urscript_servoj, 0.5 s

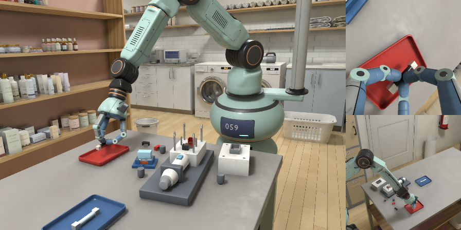R joints 34 40 99 70 21 -37, 530 -301 844, 50 -2 -87, 43 -86 27, 6, tips 0 -13 132, 8 4 131, -10 7 133. Torso joints 256. Base. Camera 1120 284 1145, -84 -47 -26, -48 88 -3
servoj([0.5974, 0.6950, 1.7215, 1.2270, 0.3687, -0.6506])
rq_move(243)
set_thumb([0.000, -0.013, 0.132])
set_index([0.008, 0.004, 0.131])
set_middle([-0.010, 0.007, 0.133])
set_torso([0.256])
set_base([0.000, 0.000, 0.0000])

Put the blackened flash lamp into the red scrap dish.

servoj([0.6023, 0.6987, 1.7243, 1.2861, 0.3736, -0.6845])
rq_move(247)
set_thumb([0.000, -0.011, 0.131])
set_index([0.009, 0.005, 0.131])
set_middle([-0.009, 0.004, 0.131])
set_base([0.000, 0.000, 0.0001])
